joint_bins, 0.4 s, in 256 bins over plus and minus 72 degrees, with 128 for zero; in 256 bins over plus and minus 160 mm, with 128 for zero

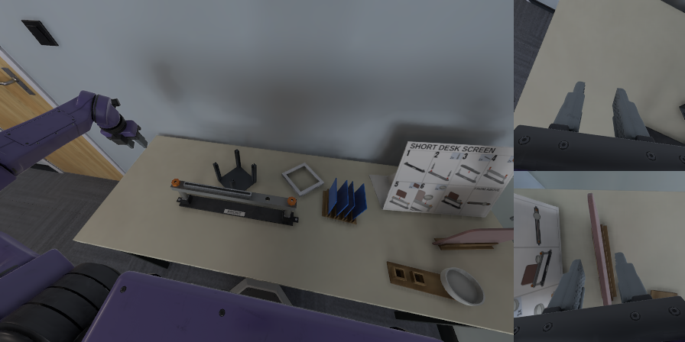R joints 143 73 12 64 73 73 42, 452 -751 194, 8 -38 -92, -98 -22 1, 41. L joints 145 78 29 89 68 80 -1, 531 556 236, 30 13 -95, 26 -96 -5, 38. Torso joints 759. Base. Camera 124 13 708, 60 11 -79, 18 -98 0

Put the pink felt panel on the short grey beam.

128 128 128 128 128 128 128 112 122 122 130 120 130 127 150 104 128 128 128 128
